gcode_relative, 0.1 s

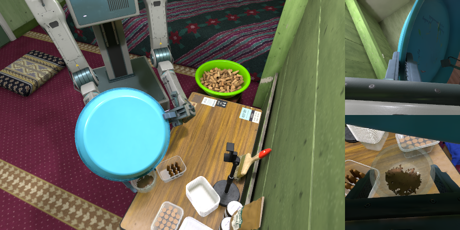R 755 -70 111, 72 41 -56, 50 -87 0, 97. L 648 65 299, 45 -62 64, -35 -78 -51, 10. Camera 1168 -71 927, -62 20 -76, 36 93 -5

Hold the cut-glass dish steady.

T1 G91 G1 X0.0 Y0.0 Z0.0 A0.0 B0.0 C0.0 S92.1
T2 G91 G1 X-3.7 Y-0.5 Z1.2 A0.2 B-1.6 C0.0 S0.0
